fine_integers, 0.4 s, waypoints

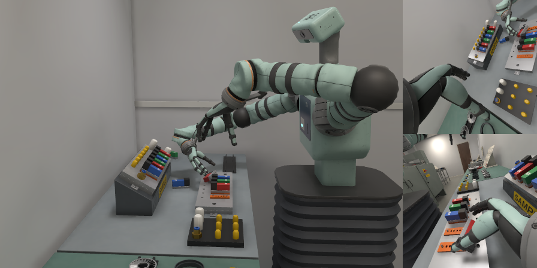R 415 -143 78, -81 22 -54, 29 95 -6, 80, tips 12 -7 104, 18 86 105, 3 85 105. L 371 297 298, 0 0 -100, -88 48 0, 81, tips 13 10 103, 18 -89 104, 3 -90 105. Base. Camera 344 1320 549, 7 -97 -22, -100 -7 0
41543,-14337,7790,-3558,-21177,-1086,8037,1224,-749,10406,1796,8577,10518,325,8520,10546,37089,29674,29815,15975,-27048,23,8060,1271,1033,10331,1779,-8904,10426,343,-8953,10525,0,0,0

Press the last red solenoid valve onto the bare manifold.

41539,-14396,6453,-3538,-21181,-1097,8028,1232,-743,10409,1789,8585,10490,331,8543,10544,37094,29692,29812,15978,-27049,14,8060,1272,1031,10332,1779,-8904,10426,343,-8953,10525,3,-14,0
